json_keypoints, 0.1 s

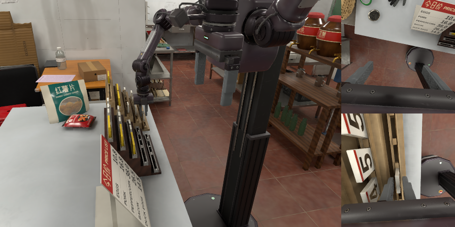R 349 -382 63, 0 0 -100, -99 11 0, 19. L 405 452 547, 0 0 -100, 0 -100 0, 110. Base. Camera 664 895 743, -31 -83 -46, -94 34 3
{"right": {"points": [349.7, -382.0, 183.1, 368.7, -384.4, 63.0, 330.0, -380.1, 63.1]}, "left": {"points": [405.5, 452.3, 667.0, 405.2, 387.2, 547.1, 405.3, 517.2, 547.0]}, "base": [0.0, 0.0, 0.000]}

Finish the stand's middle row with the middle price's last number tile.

{"right": {"points": [349.5, -382.0, 183.1, 359.3, -383.4, 63.1, 339.4, -381.2, 63.1]}, "left": {"points": [405.6, 452.2, 667.0, 405.5, 387.1, 547.1, 405.5, 517.1, 547.0]}, "base": [0.1, 0.1, 0.000]}
